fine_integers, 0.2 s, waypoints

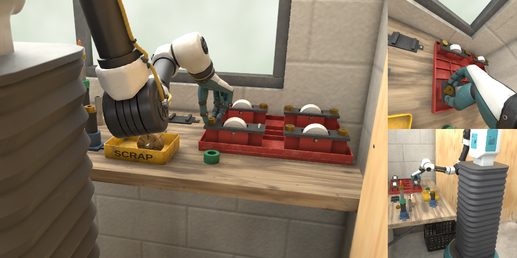R 456 -357 86, -1 0 -100, 83 -56 0, 31, tips 15 24 124, 24 70 125, 6 70 125, -10 41 64, -22 40 58. Base. Camera -547 -434 406, 93 12 -34, 13 -99 1
45601,-35726,8564,27750,14721,-143,3126,1507,2373,12411,2400,7027,12542,606,6972,12522,-988,4063,6395,-2199,4008,5769,0,0,0

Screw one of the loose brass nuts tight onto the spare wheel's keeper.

45561,-35648,8500,23149,21293,16,3099,1538,2394,12413,2400,7013,12541,607,6996,12517,-989,4069,6571,-2169,3989,5828,-10,10,-1
